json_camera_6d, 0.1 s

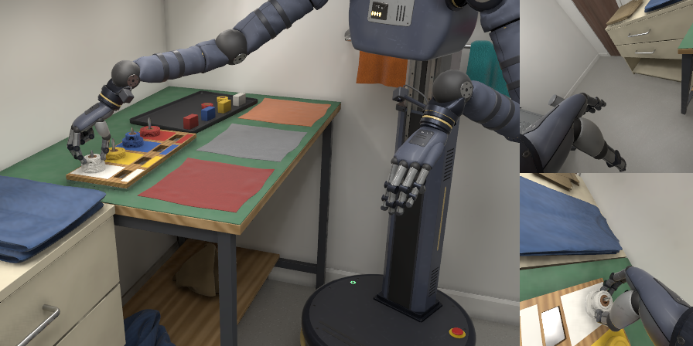R -420 -41 1518, 0 93 38, -93 13 -33, 32, tips 16 22 124, 24 68 126, 6 69 125, -10 43 56, -22 42 51. L 279 45 1166, 0 93 38, 71 -27 65, 96, tips 15 12 123, 21 -106 124, 4 -106 125, -13 -107 122, -28 -104 102. Base. Camera 596, 0 -93 -38
{"right": {"position": [-0.420, -0.041, 1.518], "rotation": [0.358, 0.352, -0.865, -0.934, 0.134, -0.332], "gripper": 0.032, "thumb": [0.016, 0.022, 0.124], "index": [0.024, 0.068, 0.126], "middle": [0.006, 0.069, 0.125], "ring": [-0.010, 0.043, 0.056], "little": [-0.022, 0.042, 0.051]}, "left": {"position": [0.279, 0.045, 1.166], "rotation": [-0.703, -0.271, 0.657, 0.711, -0.265, 0.651], "gripper": 0.096, "thumb": [0.015, 0.012, 0.123], "index": [0.021, -0.106, 0.124], "middle": [0.004, -0.106, 0.125], "ring": [-0.013, -0.107, 0.122], "little": [-0.028, -0.104, 0.102]}, "base": [0.000, 0.000, 0.000]}

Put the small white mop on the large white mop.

{"right": {"position": [-0.420, -0.039, 1.519], "rotation": [0.358, 0.352, -0.865, -0.934, 0.133, -0.332], "gripper": 0.017, "thumb": [0.018, 0.044, 0.118], "index": [0.022, 0.055, 0.123], "middle": [0.006, 0.059, 0.122], "ring": [-0.010, 0.043, 0.056], "little": [-0.022, 0.042, 0.051]}, "left": {"position": [0.279, 0.045, 1.166], "rotation": [-0.703, -0.271, 0.657, 0.711, -0.265, 0.651], "gripper": 0.096, "thumb": [0.015, 0.012, 0.123], "index": [0.021, -0.106, 0.124], "middle": [0.004, -0.106, 0.125], "ring": [-0.013, -0.107, 0.122], "little": [-0.028, -0.104, 0.102]}, "base": [0.000, 0.000, 0.000]}
